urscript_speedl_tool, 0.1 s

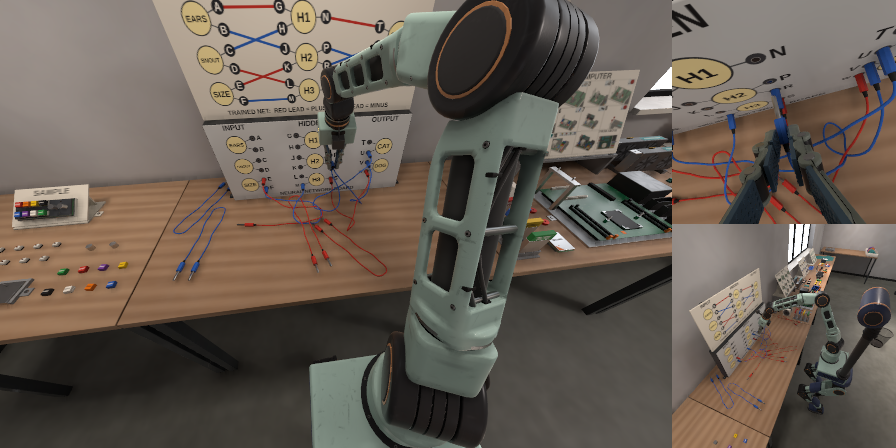R -9 404 647, -7 92 38, 99 1 14, 13. Base. Head -7 47. Camera 592, 0 73 68, 100 0 0

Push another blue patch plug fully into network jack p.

speedl(in_tool([0.050, -0.002, 0.027, -0.03, -0.01, 0.08]), a=5)
rq_move(255)
set_base([0.000, 0.000, 0.00])
set_head([0.00, 0.00])
